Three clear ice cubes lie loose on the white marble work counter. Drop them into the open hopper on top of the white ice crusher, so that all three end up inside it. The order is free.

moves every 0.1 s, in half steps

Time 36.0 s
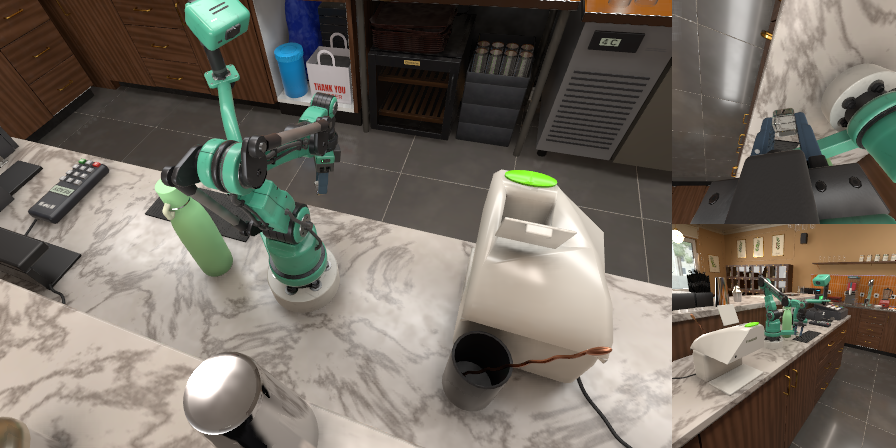C552 R481647394485598489516491402024

R585426459503518497500
R585428456503520497500
R585434456503522497500
R587436455503522497500
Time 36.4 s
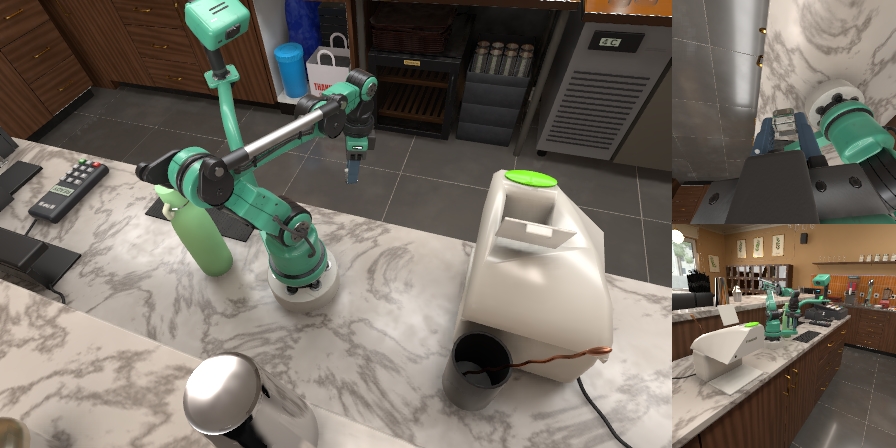C552 R498633386485599494502494400024

R587436452503522497500
R589438448502522496500
R588442446500522497500
R591444444503522497500
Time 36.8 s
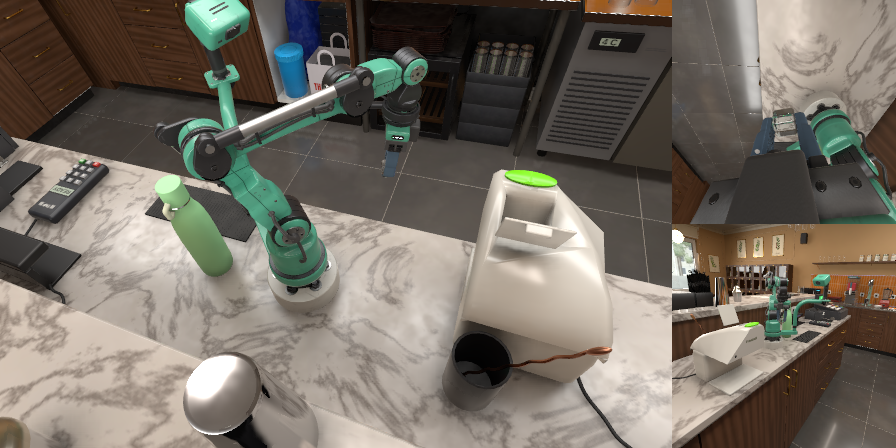C552 R515620375486599498486496401024

R591450441503522497500
R593456437503520497500
R595462433502518499500
R592470430502518499500
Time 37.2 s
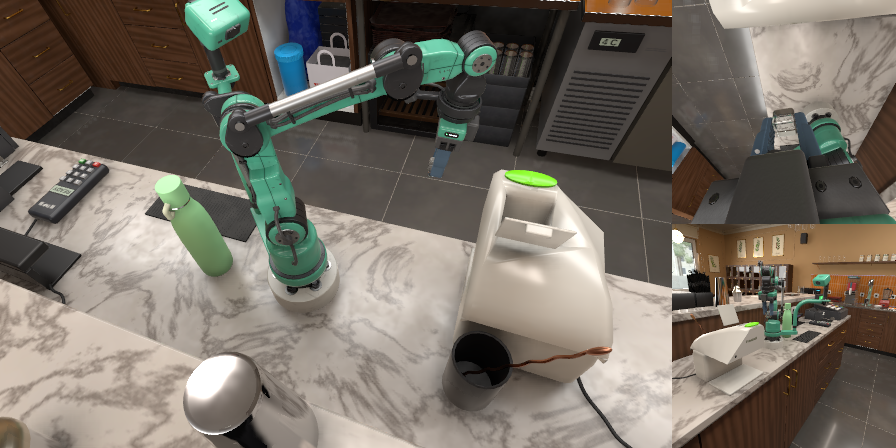C552 R533610363486599502473498404024

R591482425502516496500
R589494422502514496500
R584508423502510499500
R577520430
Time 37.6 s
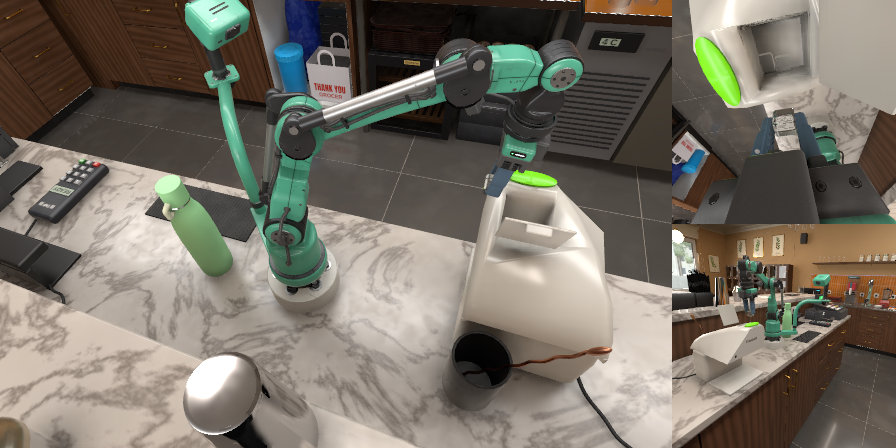C552 R551608347488599505463500407024

R561528445
R543526465
R524518483
hold
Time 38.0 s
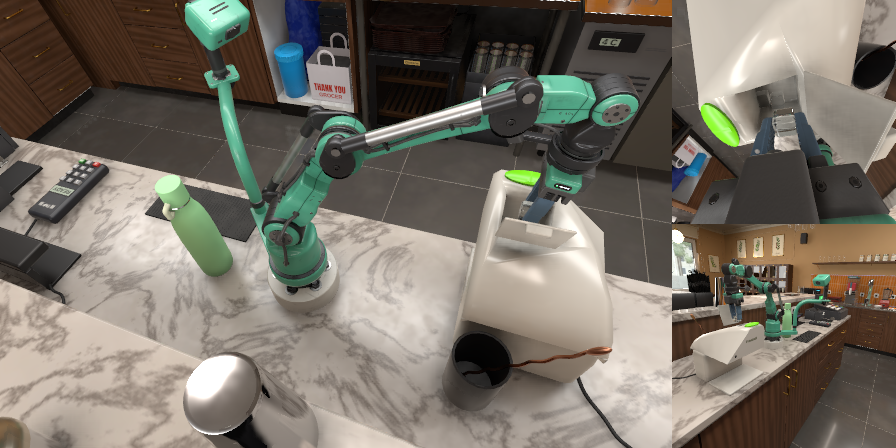C552 R560612339488599505463500407024

hold
hold
R500500500500500500513
hold
hold
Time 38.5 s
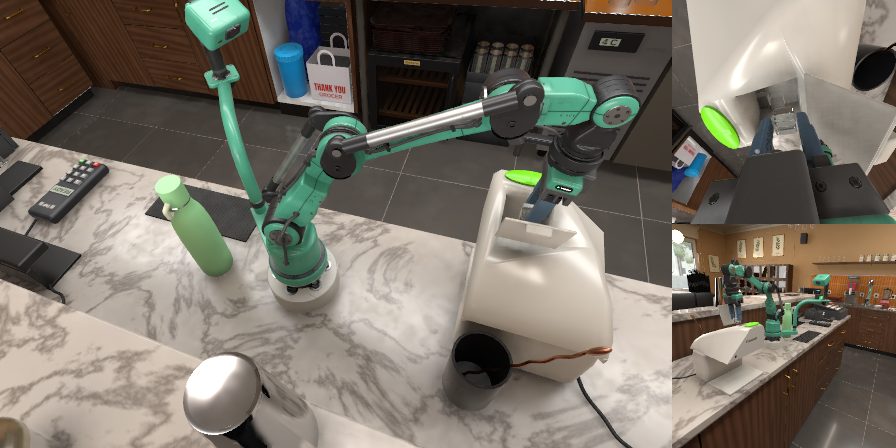C552 R560613339488599505463500407028

hold
R497488500
R493470501
R481452502500500500539
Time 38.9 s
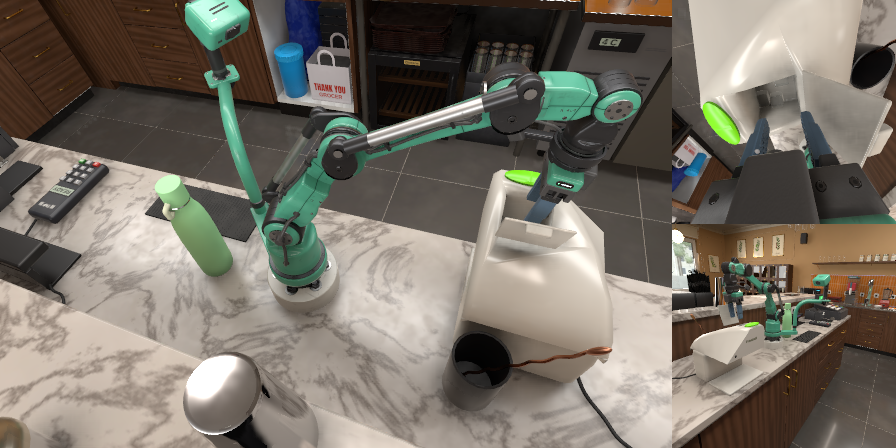C552 R559610339488599505463500407037

R467440507
R458442509
R461458506
R473474504
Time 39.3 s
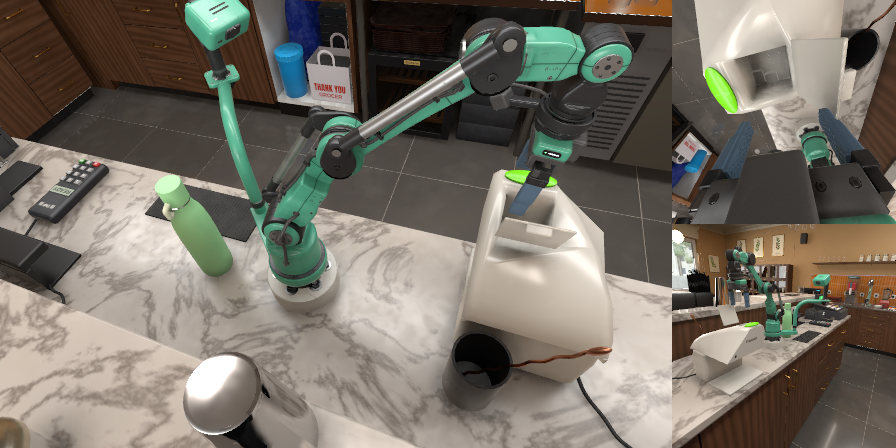C552 R552599340488599505463500407076

R486490501
R496498501
hold
hold
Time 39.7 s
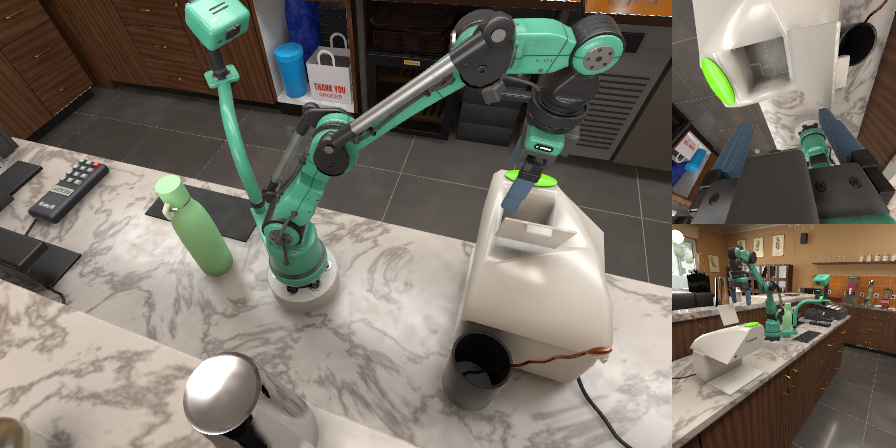C552 R550598340488599505463500407076

R500500500
hold
hold
hold
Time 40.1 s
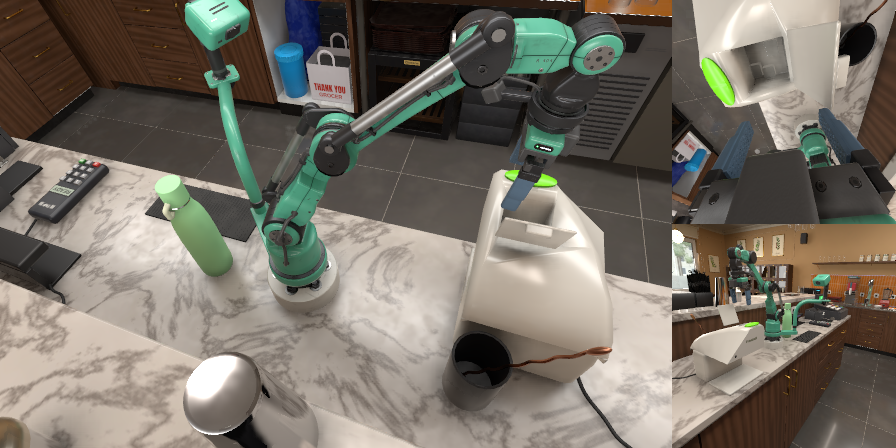C552 R550598340488599505463500407076

hold
hold
hold
hold
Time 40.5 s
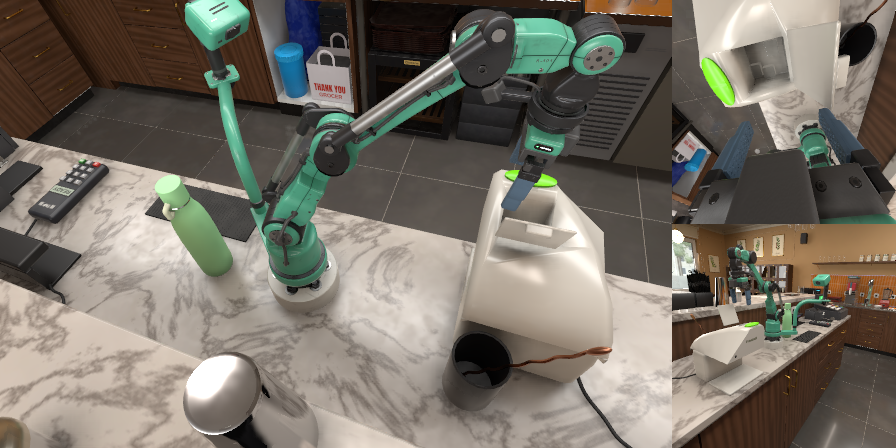C552 R550598340488599505463500407076

done
